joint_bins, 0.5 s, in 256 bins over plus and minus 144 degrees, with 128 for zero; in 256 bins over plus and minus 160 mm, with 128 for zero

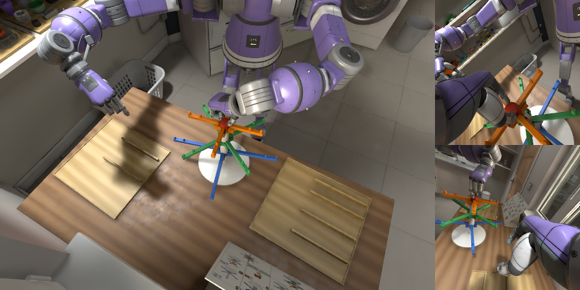R joints 94 74 -61 75 122 -81 -42, 479 -385 316, -11 24 -97, 68 73 10, 29, tips 15 16 125, 15 77 125, 6 43 74, -10 40 66. L joints 107 13 -76 70 117 -86 -66, 468 -64 295, 0 -1 -100, 57 82 -1, 13, tips 16 -27 124, 15 -65 125, 6 -44 67, -10 -41 60. Torso joints 478. Base. Camera 930 -16 918, -51 -8 -86, -14 99 -1

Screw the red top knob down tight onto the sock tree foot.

128 128 128 128 128 128 128 76 128 128 128 128 128 128 128 128 128 128 128 128 128 128 128 128 128 128 128 46 128 135 129 127 121 129 128 128 128 128 128 128 128 128 128 128
